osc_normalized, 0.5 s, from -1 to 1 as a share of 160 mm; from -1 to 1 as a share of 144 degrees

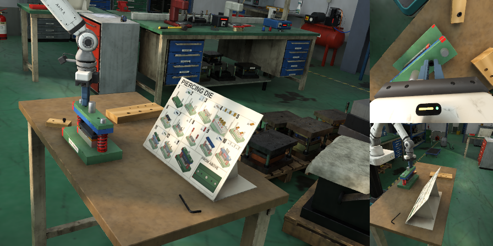R 581 -86 156, 0 0 -100, 50 87 0, 12. Base. Camera 224 -1428 652, 47 80 -37, 88 -46 11

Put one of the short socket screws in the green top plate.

[-0.001, 0.000, 0.004, 0.000, -0.003, -0.429, 1.00, 0.000, 0.000, 0.000]
